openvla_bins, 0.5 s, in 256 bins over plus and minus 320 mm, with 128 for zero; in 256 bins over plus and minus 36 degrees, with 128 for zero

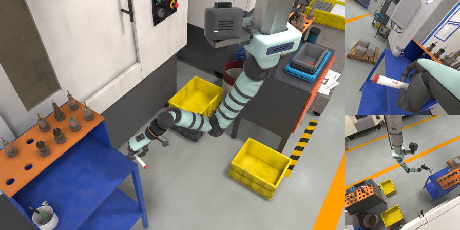R -168 198 1322, -20 72 66, -90 13 -41, 4, tips 15 32 108, 22 57 109, 5 45 62, -12 43 56, -28 40 51. Base. Camera 1241, -1 -67 -74

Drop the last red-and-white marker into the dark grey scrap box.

128 128 128 128 128 128 0 128 128 128 128 128 128 128 128 128 128 128 128 128 128 128 114 125 115
